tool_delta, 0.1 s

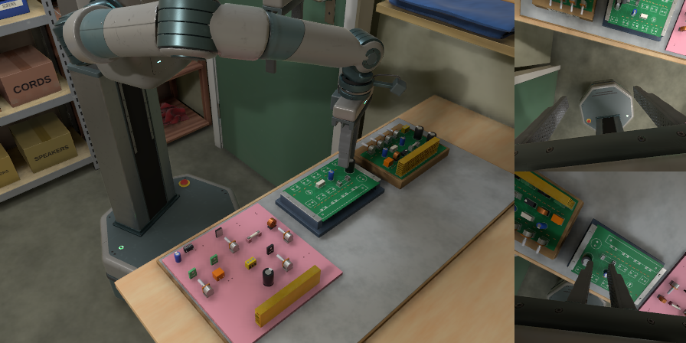R 189 644 828, 0 100 0, -46 0 -89, 28. L 53 488 1034, 0 100 0, -47 0 -88, 128. Base. Camera 753, -2 64 77, 100 2 0

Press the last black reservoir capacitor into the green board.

R493568500500500533505 L500500500500500500500 B500500500
